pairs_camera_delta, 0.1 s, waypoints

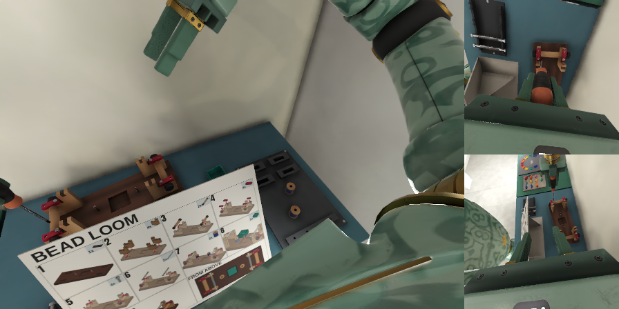R -105 -140 295, -61 73 31, -51 -66 55, 44. L -453 73 393, 0 64 77, -37 -72 59, 29. Base. Head -31 50. Camera 606, 0 -64 -77

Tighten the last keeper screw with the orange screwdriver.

R: position x=+0 y=+0 z=+0 rotation rx=+0.0 ry=+0.2 rz=+0.1 | L: position x=+8 y=+16 z=+3 rotation rx=+0.0 ry=-7.0 rz=-8.5 grip=-10 | base forward=+0 left=+0 turn_left=+0.0 | head pan=-1.0 tilt=-0.9
